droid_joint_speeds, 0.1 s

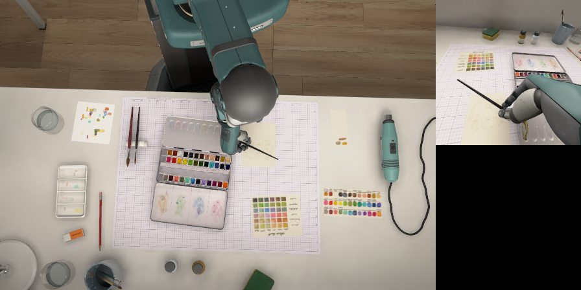R joints 1 64 140 -53 60, 378 29 806, 13 52 -85, 63 -70 -34, 0, tips 15 35 125, 16 53 126, 6 44 73. Torso joints 754. Camera 573 -121 2021, -18 6 -98, 29 96 0

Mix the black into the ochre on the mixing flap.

[0.02, -0.10, 0.05, 0.03, 0.08, 1.00, 0.000, 0.000, 0.000, 0.000, 0.000, 0.000, 0.000, 0.000, 0.000, -0.001]
